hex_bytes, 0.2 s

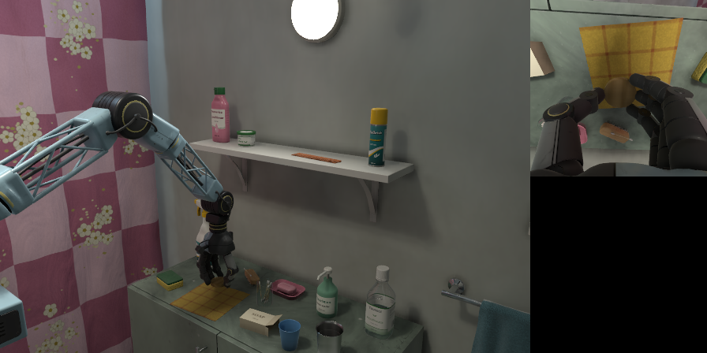R -161 721 1387, 0 100 -1, -77 0 64, 51, tips 0 -35 176, 30 26 178, 0 39 179, -30 26 177. Camera 805, 0 25 97, 100 1 0

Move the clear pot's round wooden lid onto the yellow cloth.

8988F394E800800800C3E800800800800800800800800800800800800
